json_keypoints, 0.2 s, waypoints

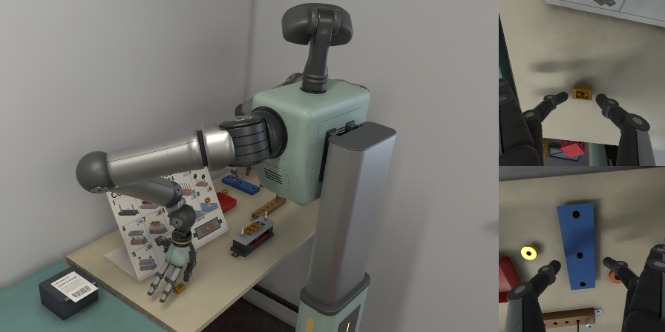R 624 -404 57, 1 -5 -100, 9 -99 5, 66, tips 0 -43 145, 23 101 131, 0 41 147, -23 102 130. L 286 239 34, 0 4 -100, 13 -99 -4, 43, tips 0 31 145, 23 -103 129, 0 -29 147, -23 -100 131. Base. Camera -600 1012 1018, 58 -69 -44, -74 -67 8
{"right": {"points": [622.4, -397.3, 176.4, 620.0, -360.8, 54.3, 627.7, -446.4, 58.8], "thumb": [0.0, -42.7, 145.0], "index": [23.0, 100.9, 130.8], "middle": [0.0, 41.0, 146.9], "ring": [-23.0, 101.9, 129.9]}, "left": {"points": [286.6, 234.9, 153.8, 290.1, 208.0, 32.8, 281.9, 270.3, 35.0], "thumb": [0.0, 31.2, 145.0], "index": [23.0, -102.7, 129.1], "middle": [0.0, -29.4, 146.7], "ring": [-23.0, -100.5, 131.1]}, "base": [0.0, 0.0, 0.000]}

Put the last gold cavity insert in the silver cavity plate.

{"right": {"points": [622.5, -397.4, 176.3, 620.1, -360.6, 54.3, 627.8, -446.5, 58.8], "thumb": [0.0, -42.6, 145.0], "index": [23.0, 103.2, 128.5], "middle": [0.0, 41.3, 147.0], "ring": [-23.0, 102.8, 129.4]}, "left": {"points": [286.4, 234.4, 143.4, 289.6, 212.0, 22.6, 282.6, 265.1, 24.5], "thumb": [0.0, 26.7, 145.0], "index": [23.0, -102.0, 129.7], "middle": [0.0, -25.0, 146.7], "ring": [-23.0, -102.8, 129.0]}, "base": [-0.1, -0.1, 0.000]}
